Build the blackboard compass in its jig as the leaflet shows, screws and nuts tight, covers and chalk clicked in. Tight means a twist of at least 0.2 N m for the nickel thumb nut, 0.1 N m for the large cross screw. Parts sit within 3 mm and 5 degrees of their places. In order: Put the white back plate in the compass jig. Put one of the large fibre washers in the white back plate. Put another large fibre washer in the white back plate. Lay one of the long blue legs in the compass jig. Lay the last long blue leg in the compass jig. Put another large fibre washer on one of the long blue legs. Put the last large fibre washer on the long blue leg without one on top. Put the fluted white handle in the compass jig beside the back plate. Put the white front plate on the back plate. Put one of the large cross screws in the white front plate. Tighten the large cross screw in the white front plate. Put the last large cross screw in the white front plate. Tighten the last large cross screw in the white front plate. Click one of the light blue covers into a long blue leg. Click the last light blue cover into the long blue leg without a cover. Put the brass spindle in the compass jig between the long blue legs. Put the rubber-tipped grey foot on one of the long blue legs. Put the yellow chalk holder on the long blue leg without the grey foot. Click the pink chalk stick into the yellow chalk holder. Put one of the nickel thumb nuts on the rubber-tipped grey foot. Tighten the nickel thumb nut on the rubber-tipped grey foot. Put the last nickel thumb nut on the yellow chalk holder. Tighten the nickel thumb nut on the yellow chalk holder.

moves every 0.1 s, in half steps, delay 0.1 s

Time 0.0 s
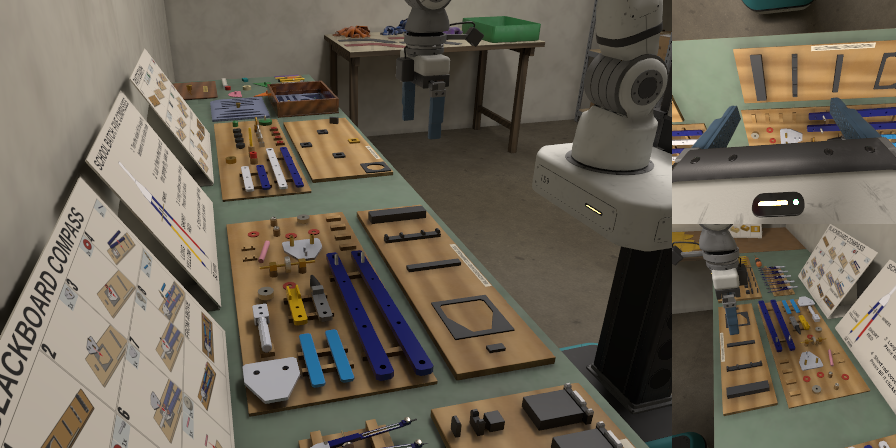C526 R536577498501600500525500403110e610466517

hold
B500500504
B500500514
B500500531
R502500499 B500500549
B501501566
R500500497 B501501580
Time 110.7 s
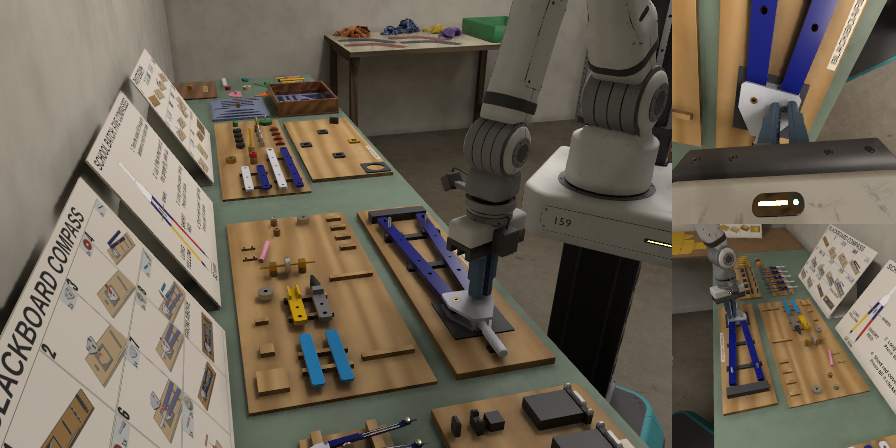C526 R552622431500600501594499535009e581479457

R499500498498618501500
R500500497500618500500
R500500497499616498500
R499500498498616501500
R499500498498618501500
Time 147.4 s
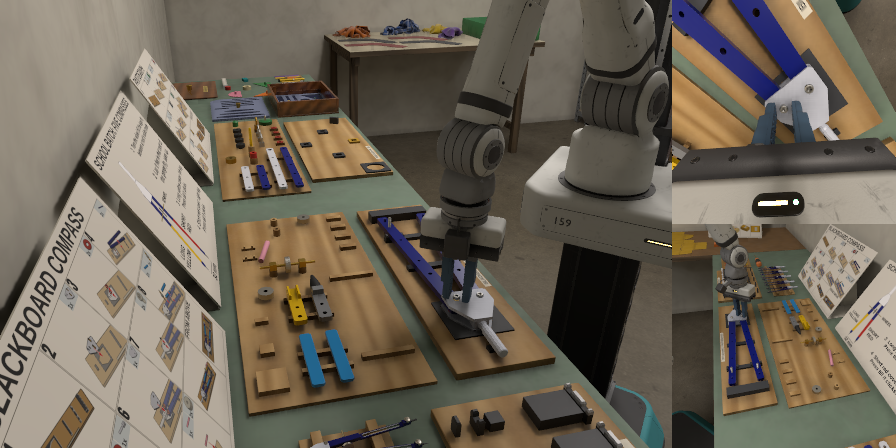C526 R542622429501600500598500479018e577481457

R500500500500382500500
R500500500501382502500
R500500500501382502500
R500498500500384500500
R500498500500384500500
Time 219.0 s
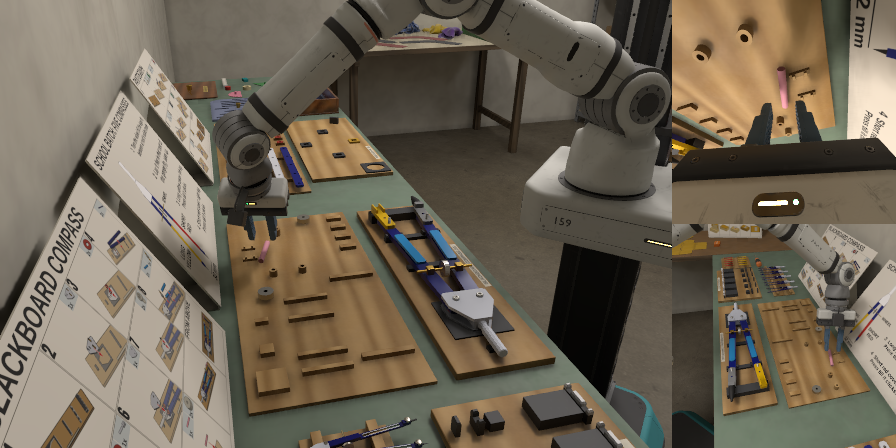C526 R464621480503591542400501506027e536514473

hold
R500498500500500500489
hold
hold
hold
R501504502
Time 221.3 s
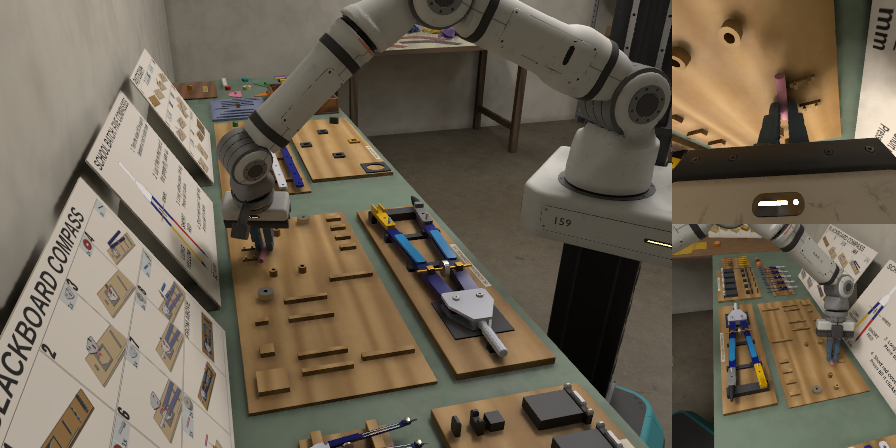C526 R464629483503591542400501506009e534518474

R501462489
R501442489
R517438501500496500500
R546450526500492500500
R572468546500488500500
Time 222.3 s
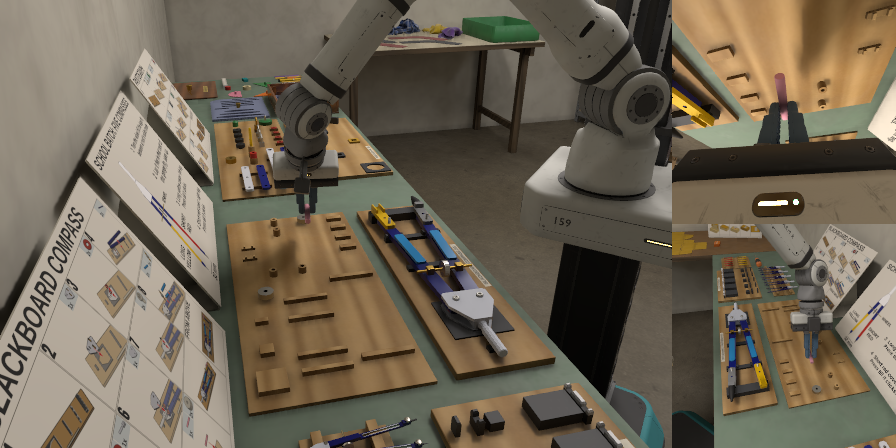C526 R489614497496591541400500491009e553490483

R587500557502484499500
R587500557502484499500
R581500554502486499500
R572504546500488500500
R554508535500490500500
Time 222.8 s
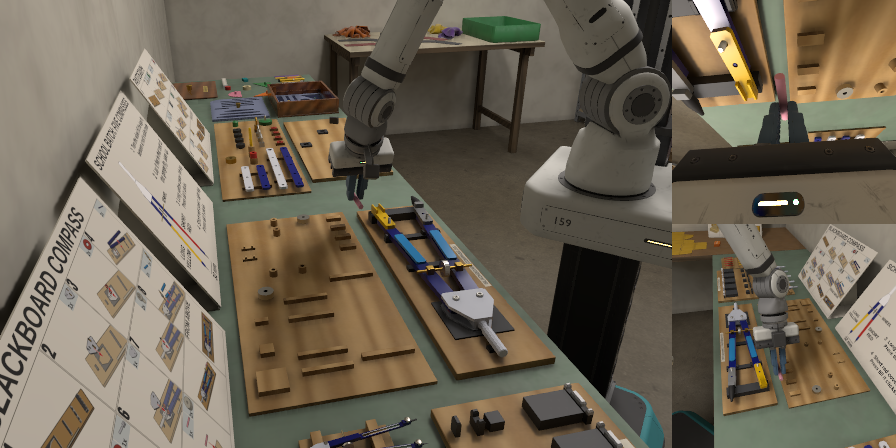C526 R511615511490591541403500477009e564480490

R532514522502494499500
R515514511
R505510503
hold
hold
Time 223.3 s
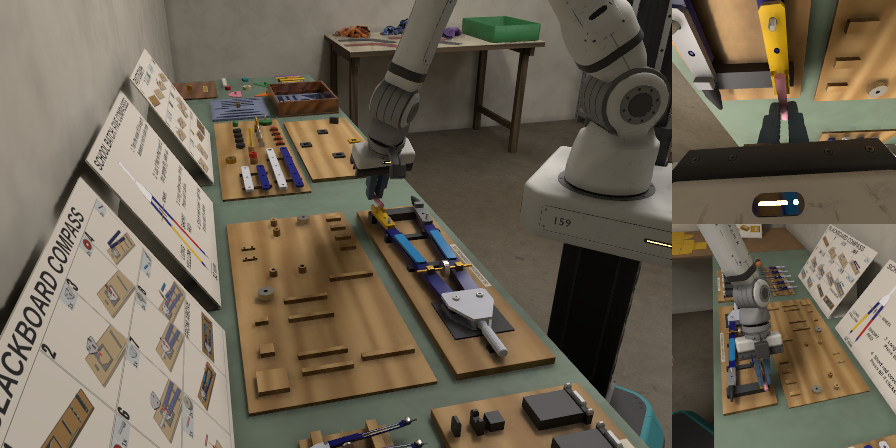C526 R517617515489591541404501473009e564480492

hold
R500506500
R501510502
R498512501
R498508501
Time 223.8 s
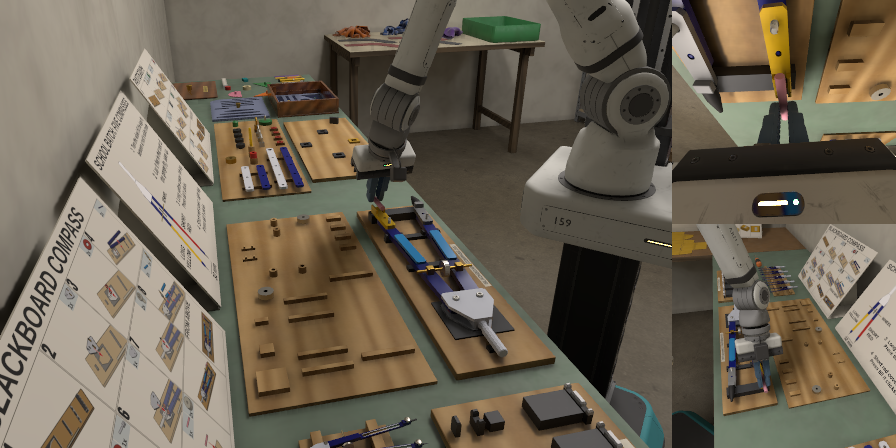C526 R517619515489591541404501473009e563481492

R500508500
R500510500
R500512500
R500512500
hold
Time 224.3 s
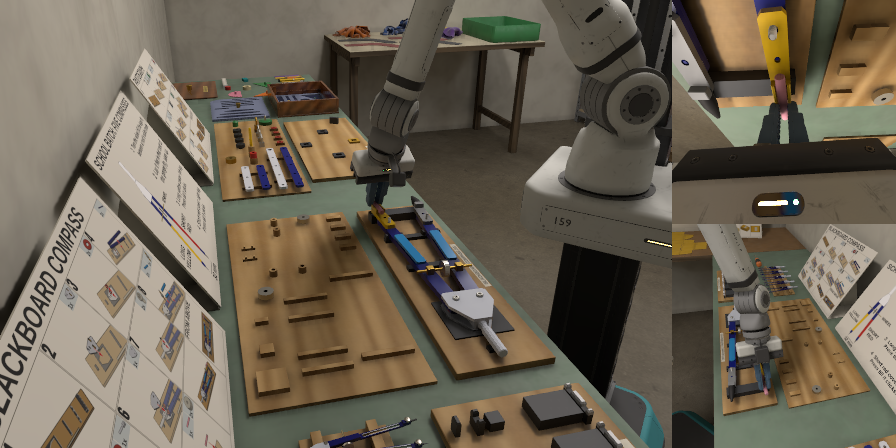C526 R517621515489591541404500473009e561482492

hold
R502504499
R502498499
R502496499
R501494502
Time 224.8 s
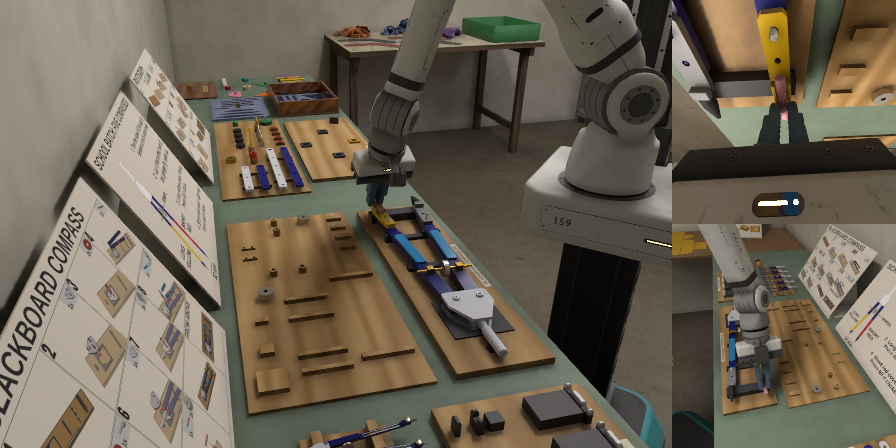C526 R517620515489591541404501473009e562482492

hold
hold
hold
R500504500
R500508500
hold
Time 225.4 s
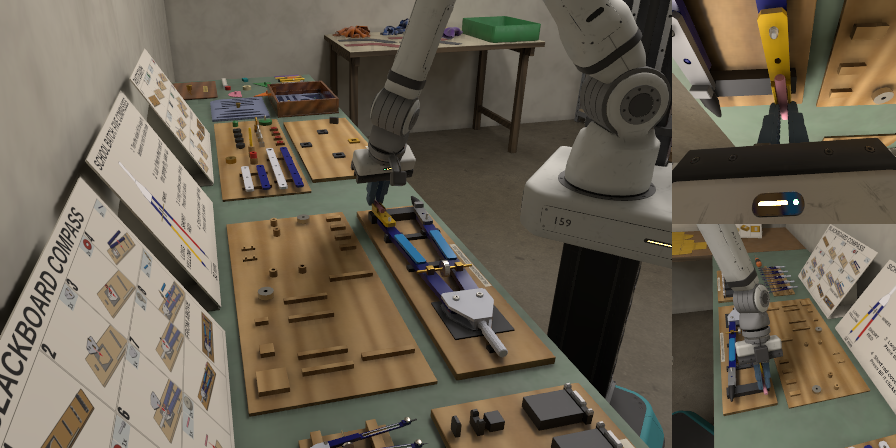C526 R517621515489591541404501473009e561482492

hold
R500504500500500500525
hold
hold
hold
hold
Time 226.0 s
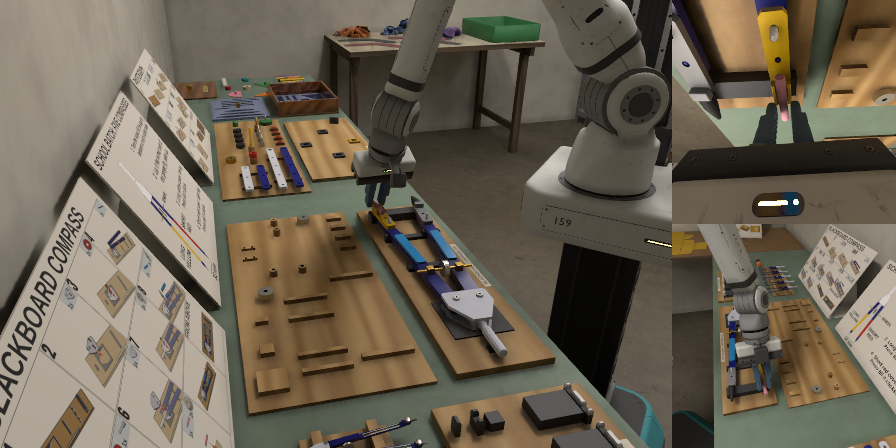C526 R517621515489591541404501473025e561483492

R500498500
R499496498
R500488494499498498500
R496478490497492497500
R482474489497470487500
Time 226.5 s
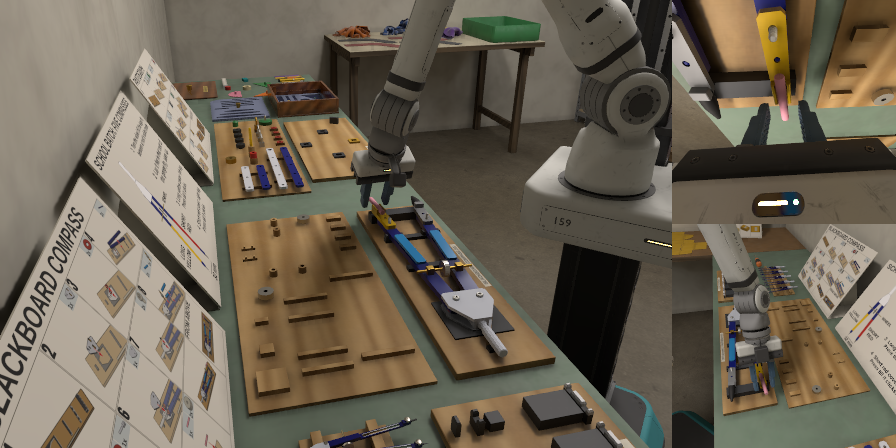C526 R517620515489591540404501472034e563481492

R464476489495446476500
R451484492492432470500
R446494496489428469500
R446498499488424471500
R445500500488420474500
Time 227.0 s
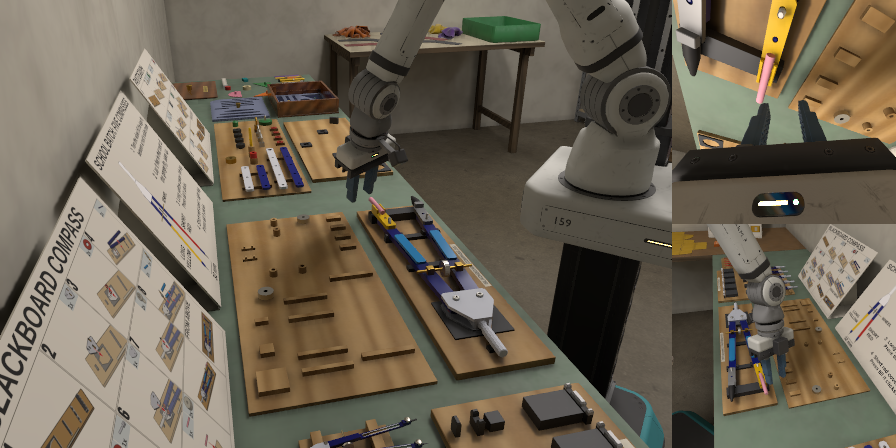C526 R507616513493595529432516428034e562482495

R443500499488418476500
R443500499487416479500
R441500499486414481500
R442500500486414483500
R442504500484414487500
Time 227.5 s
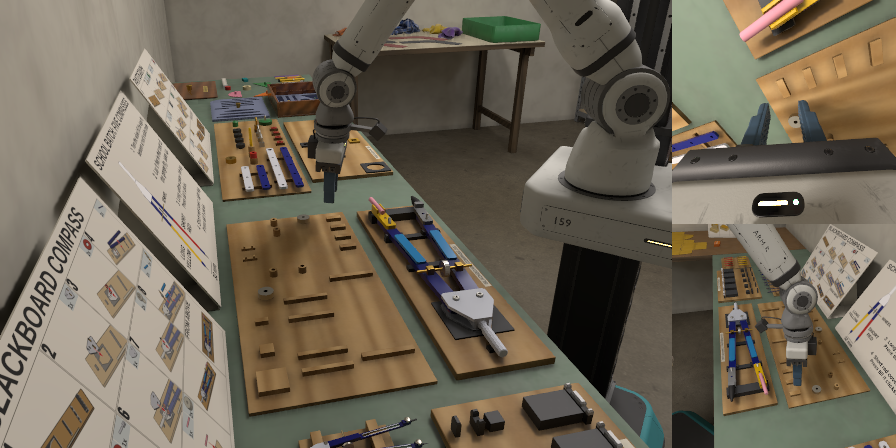C526 R492616512497599512502512401034e554488500

R443510499484414490500
R455516500486432493500
R473522499492460497500
R492518499497482500500
hold
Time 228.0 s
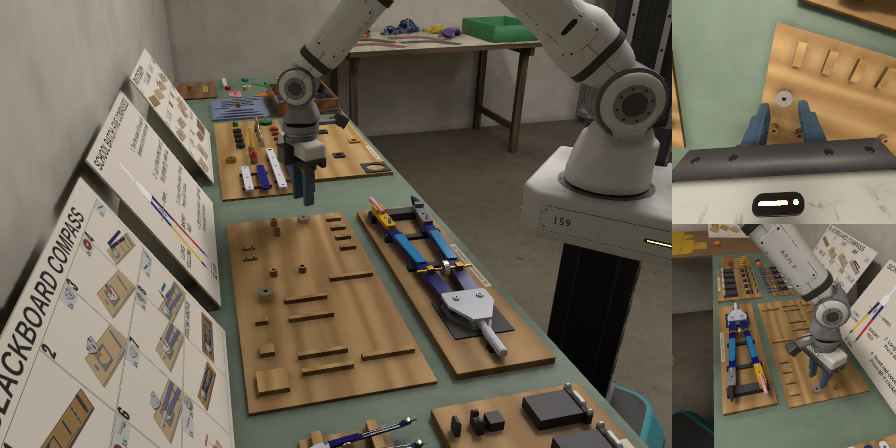C526 R481620512501600500555500417034e547496503

R500502500
hold
hold
R500504500
R500514500
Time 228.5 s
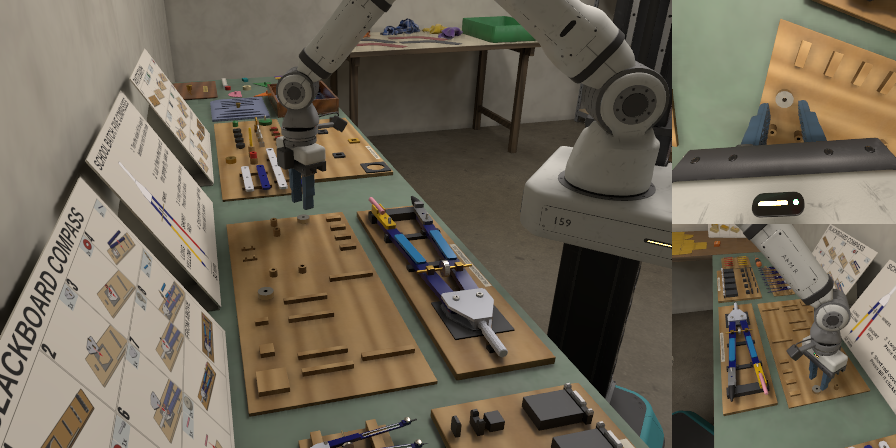C526 R481621512500600500556500417034e547497503

R500526500
R500534500
R500534500
R500528500
R502518499
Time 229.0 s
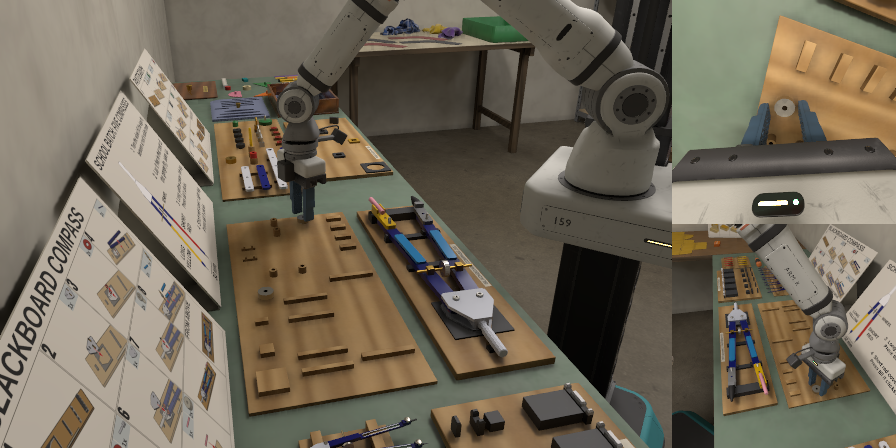C526 R481628512500600500556500417034e543501503

R500508500
hold
R500500500
R500500500500500500466
hold
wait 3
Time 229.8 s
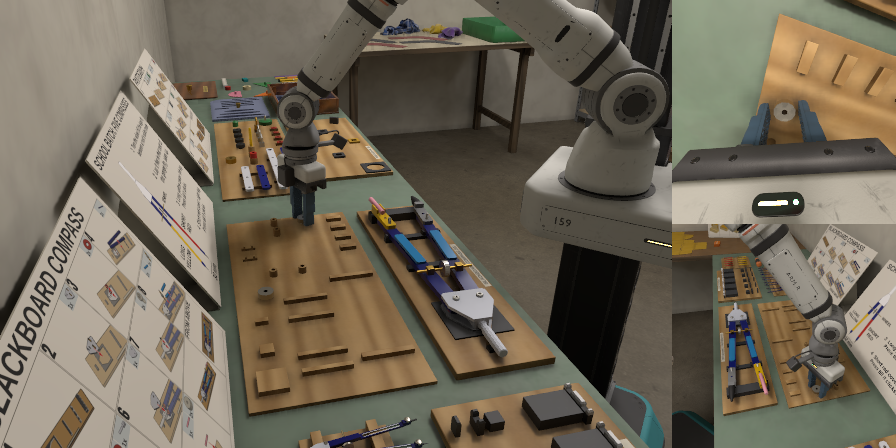C526 R481629512500600500556500417033e543501504

hold
hold
R500490500
R500478500
R506460498500494500500
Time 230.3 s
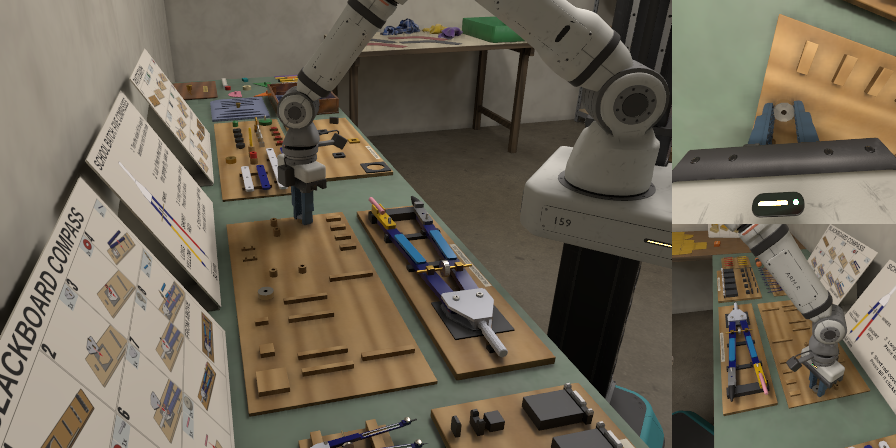C526 R481628512500600500556500417023e544500503

R516442497500486500500
R535442491499466498500
R558456487499444498500
R572478483500428500500
R578490483500424500500
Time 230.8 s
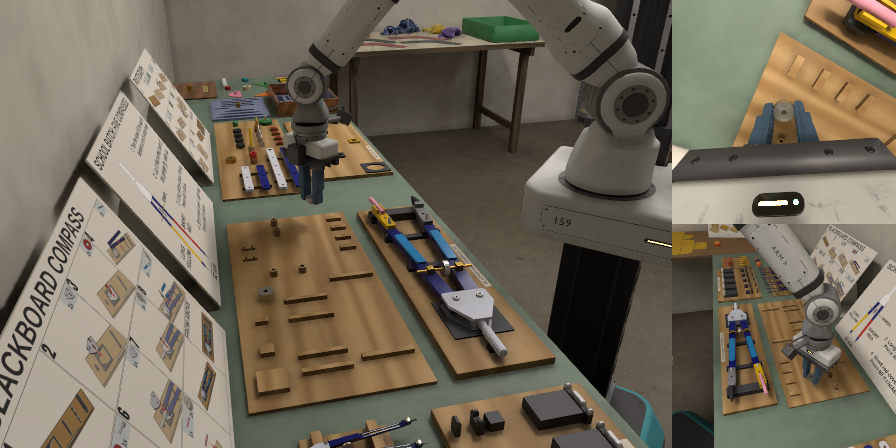C526 R489616510500600500578499438023e554489502

R578498483500422500500
R578500483500422500500
R578500483502422499500
R578498483502422499500
R577500481500422500500
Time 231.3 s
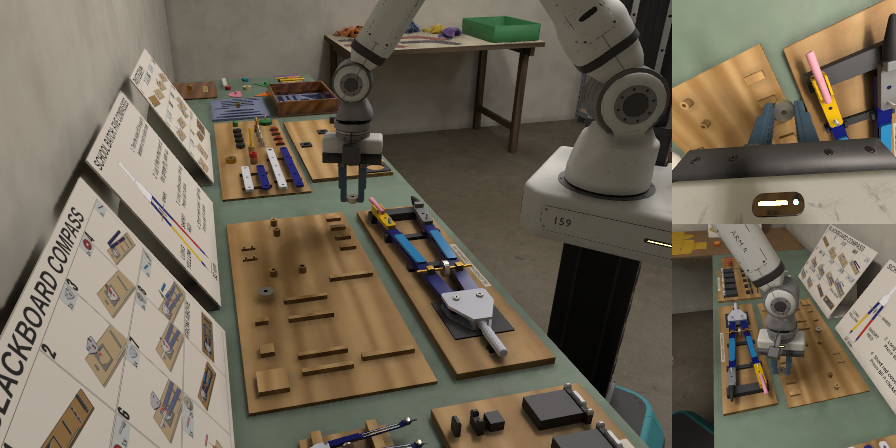C526 R510616505500600500600500504023e565480499

R577500481500422500500
R577500481500422500500
R576500484500422497500
R576500484500424497500
R573500484500426500500
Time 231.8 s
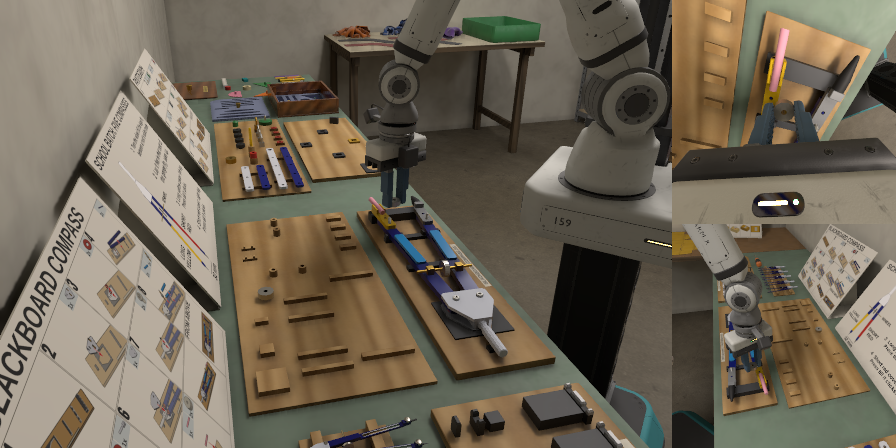C526 R532616500501600500569499572023e574474497

R559500486500438500500
R543504489500456500500
R524504495500474500500
R511502498
hold
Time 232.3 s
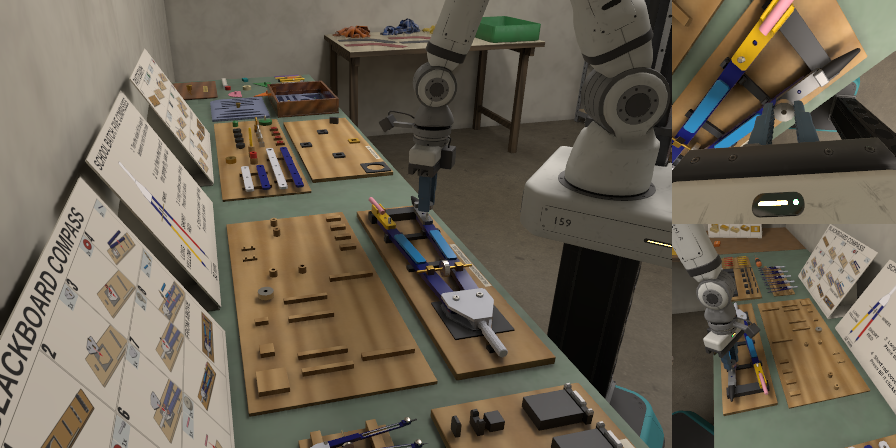C526 R542616498500600500539500592023e579472496

hold
hold
R500506500
R500512500
R500512500
R500508500
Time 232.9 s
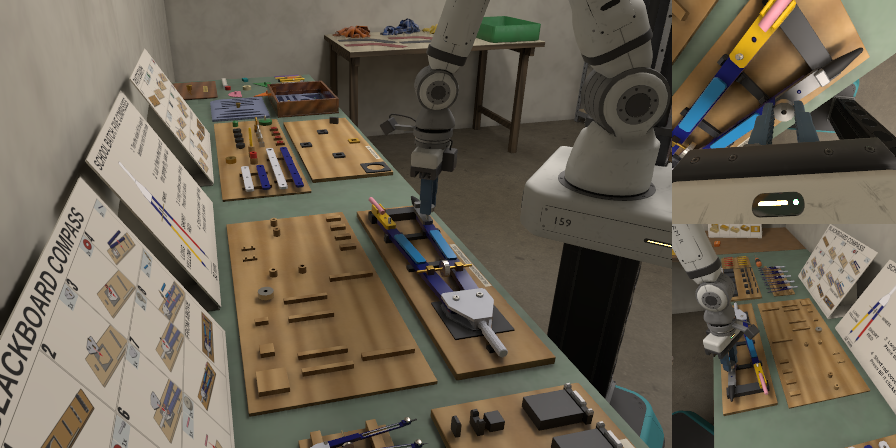C526 R542618498500600500540500592023e577473496

R500506500
R500508500
R500510500
R500510500
hold
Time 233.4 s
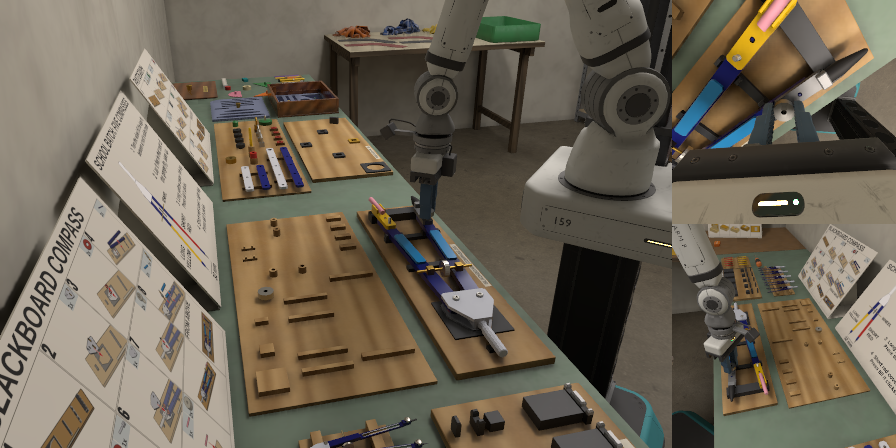C526 R542620498500600500540500592023e574474496

hold
R500502500500546500500
R498502501500594500500
R498502501500616500500
R498502501500618500500
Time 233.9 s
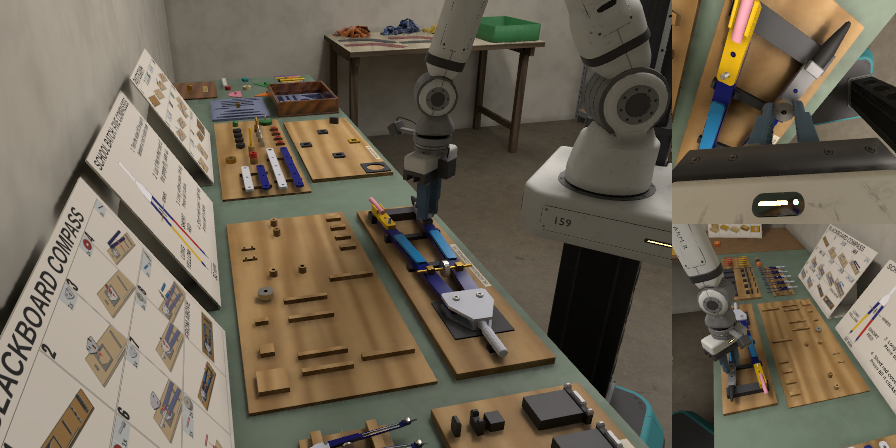C526 R542620498500600500580500560023e574474496

R498502501500618500500
R498502501498620501500
R498502501498620501500
R498502501500618500500
R500502500500618500500
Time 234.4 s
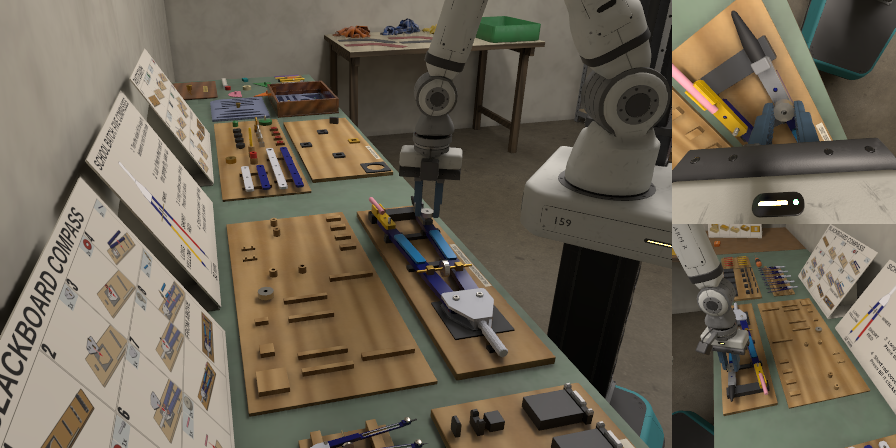C526 R542620498501600500591500459023e574474496

R500502500500618500500
R500502500498618501500
R500502500498618501500
R500502500500620500500
R500502500499620498500
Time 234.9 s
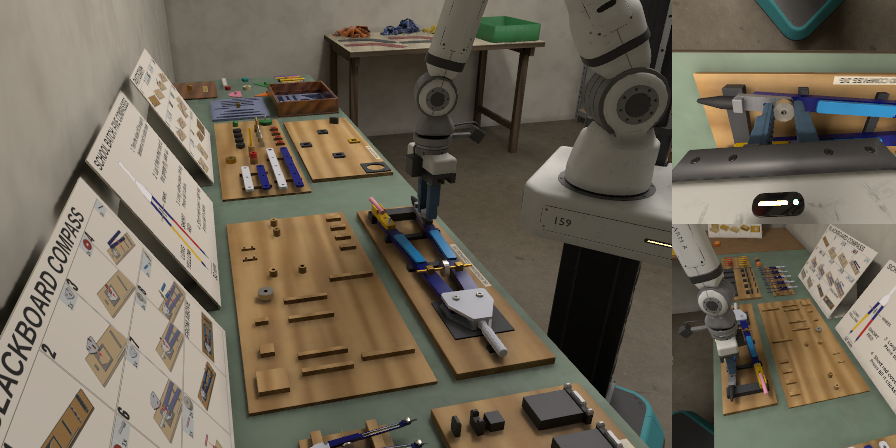C526 R542620498500600500509500400023e574474496

R500502500498618501500
R500502500500618500500
R500502500500618500500
R500502500498620501500
R500502500498620501500
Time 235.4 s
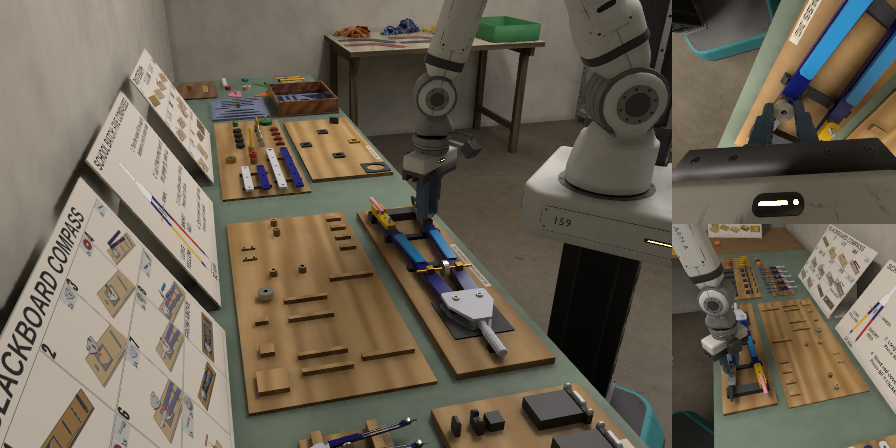C526 R542620498500600500412500452023e574474496

R500502500500618500500
R500502500500618500500
R500502500498618501500
R500502500498618501500
R500502500500618500500
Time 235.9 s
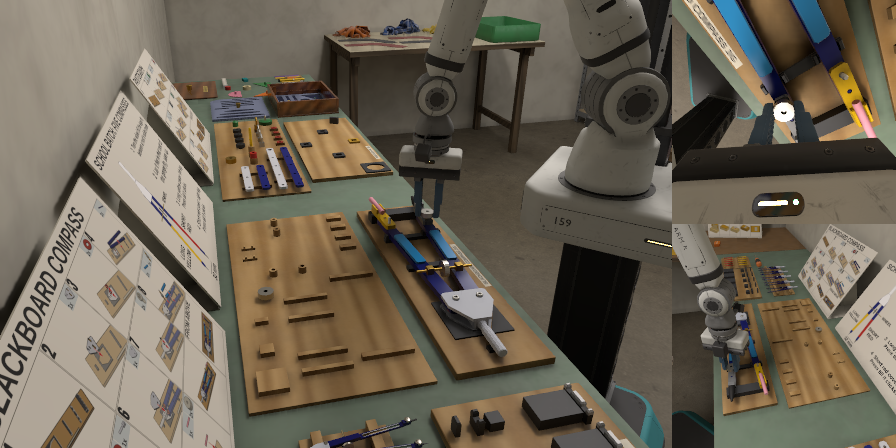C526 R542620498500600500410500543023e574474496

R500502500500618500500
R500502500500612500500
R500502500500572500500
R500502500500528500500
hold
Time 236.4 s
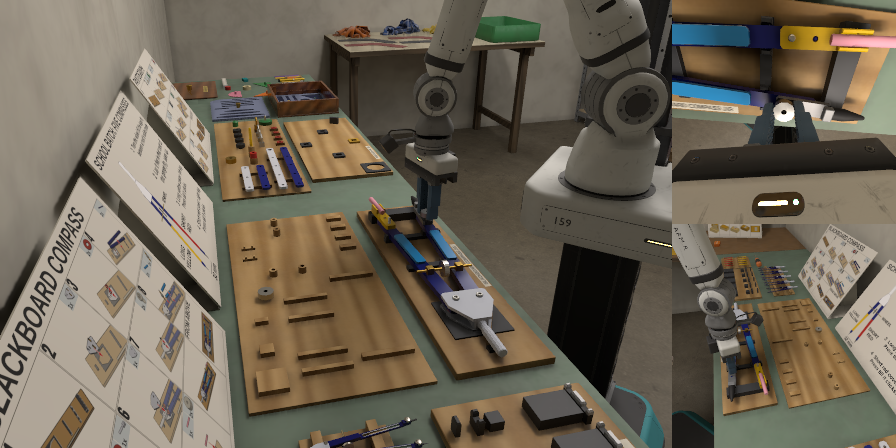C526 R542620498501600500463500593023e574474496

hold
R500502500500500500514
R500502500500500500510
hold
hold
hold
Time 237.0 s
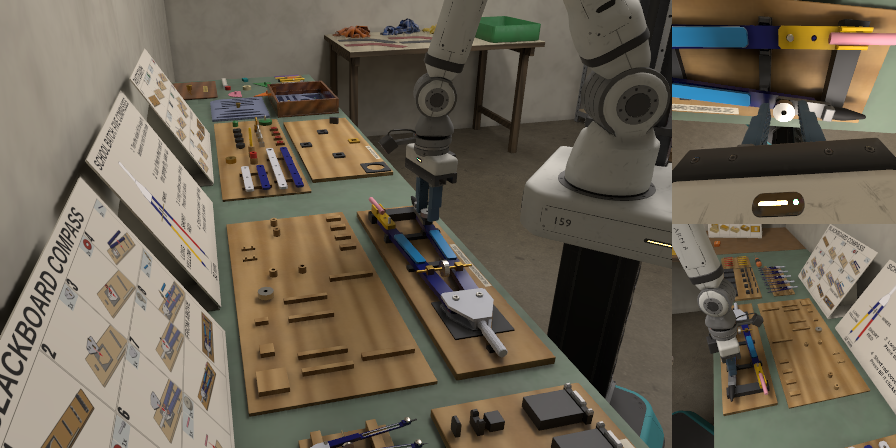C526 R542621498501600500463500593033e574475496

hold
R500498500500476500500
R498498501500430500500
R498498501500396500500
R500500500500384500500
R499500498500382500500
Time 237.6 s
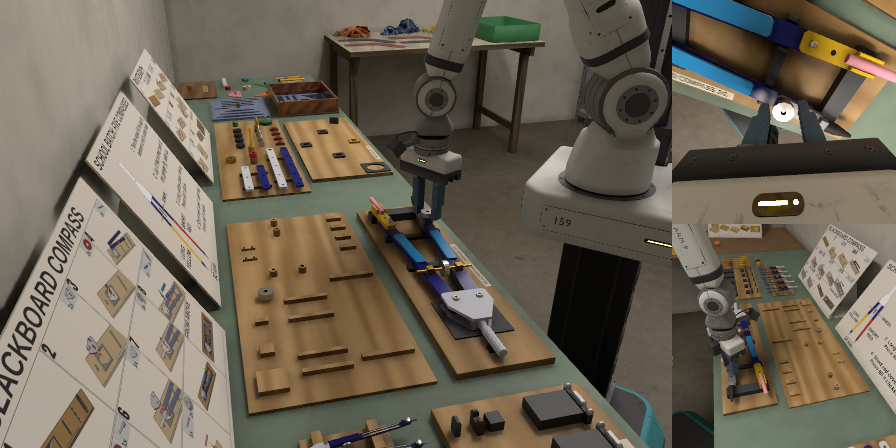C526 R542621499501600500421501561033e574474496

R500500500500382500500
R500500500500384500500
R500500500500384500500
R500500500500382500500
R500500500500382500500
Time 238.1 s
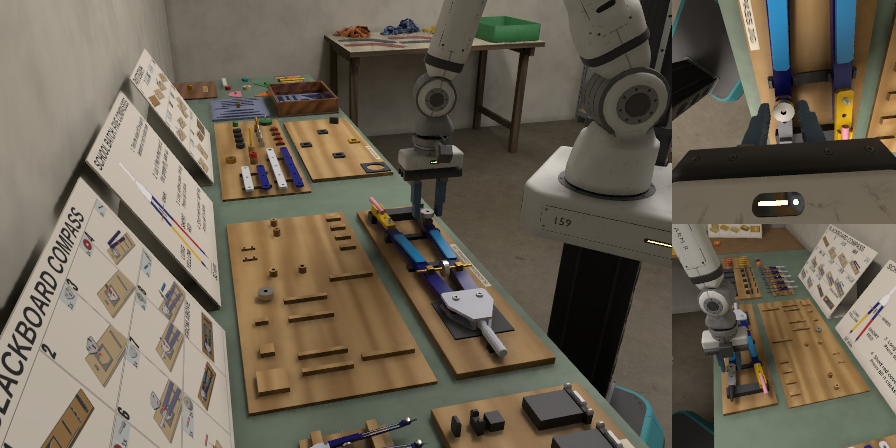C526 R542621498501600500408501462033e574474496

R500498500500382500500
R500498500500382500500
R500500500500382500500
R500500500500384500500
R500500500500384500500
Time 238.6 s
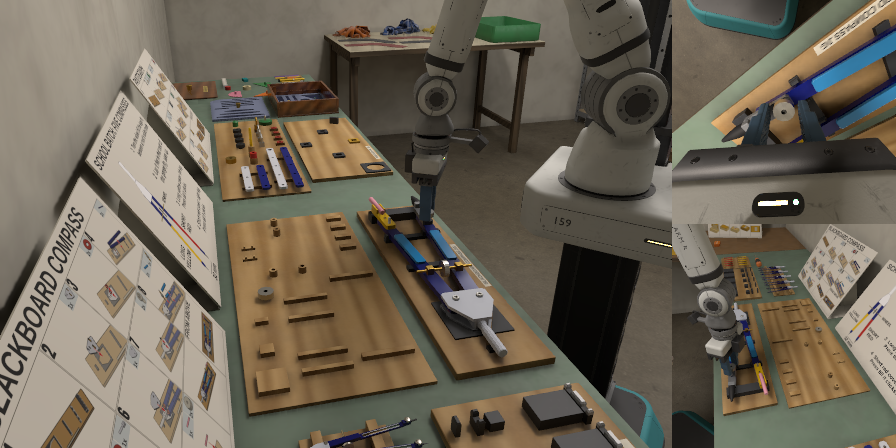C526 R542621498500600500488500401033e574474496

R500500500500382500500
R500500500501382502500
R500500500501382502500
R500500500500382500500
R500500500502382499500
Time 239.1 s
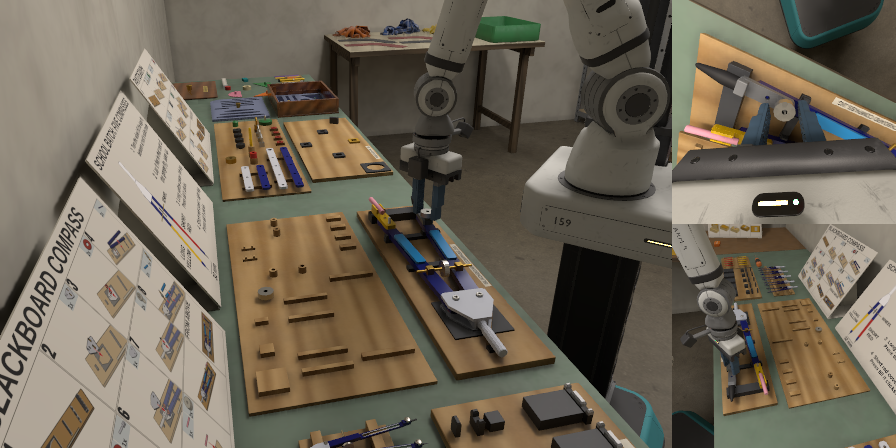C526 R542621498500600500587500450033e574474496

R500500500500384500500
R500500500500384500500
R501500502500382500500
R500500500501382502500
R500498500501382502500
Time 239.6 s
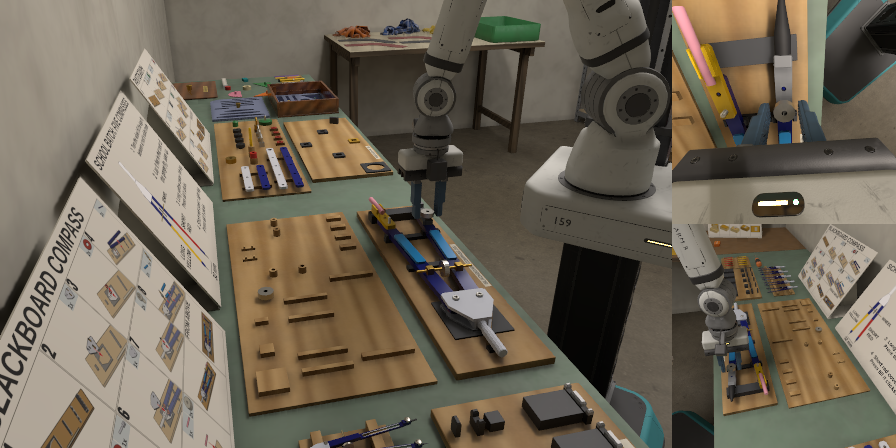C526 R542621498501600500591499542033e574474496

R500498500500384500500
R500500500500408500500
R500500500500452500500
hold
hold
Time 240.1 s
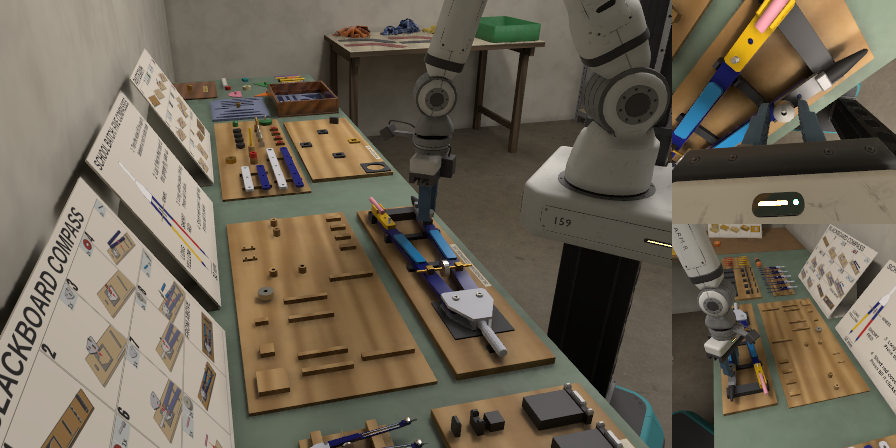C526 R542620498500600500539500592033e574474496

hold
R500500500500502500467
hold
R500500500500500500500
hold
